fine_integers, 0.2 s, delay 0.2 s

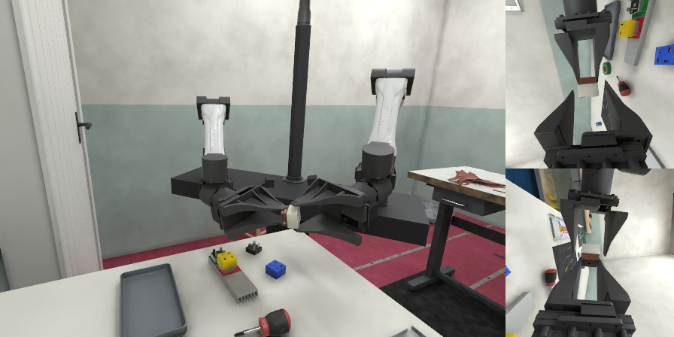R 485 130 156, 41 91 -3, 22 -6 97, 28. L 483 163 157, 83 -51 -23, -23 7 -97, 56. Camera 967 287 379, -88 -40 -26, -42 91 2
48527,13045,15576,6911,20507,20827,2782,48291,16261,15702,-10799,17990,-14629,5647

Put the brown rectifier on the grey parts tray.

48511,13052,15529,6917,20506,20824,1782,48319,16260,15790,-10775,17962,-14647,2181
